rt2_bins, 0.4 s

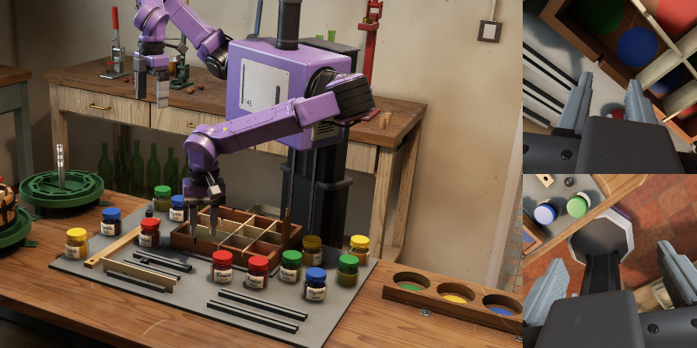R 400 -142 306, 0 0 -100, 0 -100 0, 94. L 487 216 88, -1 0 -100, -84 54 1, 36. Base. Camera 1350 1353 789, -63 -69 -36, -75 66 6

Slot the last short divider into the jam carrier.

0 128 128 128 128 128 128 0 171 129 129 129 127 186 158 128 128 128
